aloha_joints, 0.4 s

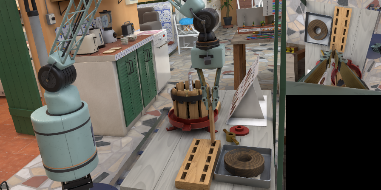R joints 42 33 103 0 43 -91, 592 -497 221, 0 0 -100, -76 65 0, 11. Torso joints 42. Base. Camera 13 -1497 690, 27 91 -33, 94 -32 -13
[0.725, 0.580, 1.802, 0.005, 0.759, -1.591, 0.06, 0.042, 0.000, 0.000, 0.000]

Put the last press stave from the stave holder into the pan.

[0.683, 0.452, 1.776, 0.005, 0.919, -1.548, 0.00, 0.042, 0.000, 0.000, 0.000]
